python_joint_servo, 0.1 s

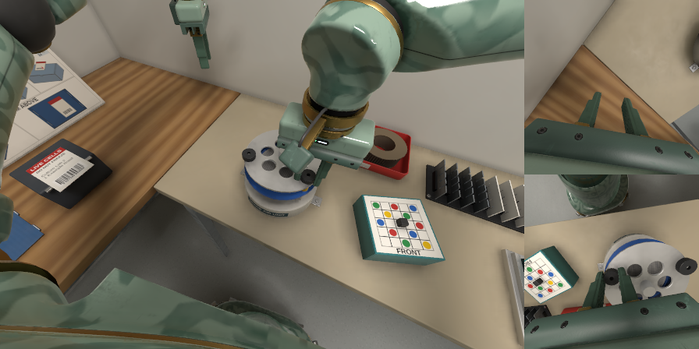R joints 133 13 -103 112 -93 89 -109, 407 1 130, 0 0 -100, 7 100 0, 23. L joints 122 34 -100 55 142 -119 -8, 661 316 167, 1 0 -100, -93 -36 -1, 37. Torso joints 189. Base. Head 17 56. Camera 204 21 409, 54 17 -83, 30 -95 0
right.servo_j([2.319, 0.221, -1.793, 1.953, -1.629, 1.558, -1.903])
right.gripper.move(0.023)
left.servo_j([2.126, 0.590, -1.750, 0.964, 2.473, -2.070, -0.141])
left.gripper.move(0.037)
torso.move(0.189)
base.move(0.000, 0.000, 0.000)
head.move(0.302, 0.972)

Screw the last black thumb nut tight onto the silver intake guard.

right.servo_j([2.306, 0.225, -1.786, 1.954, -1.644, 1.564, -1.378])
right.gripper.move(0.009)
left.servo_j([2.124, 0.588, -1.750, 0.960, 2.472, -2.070, -0.143])
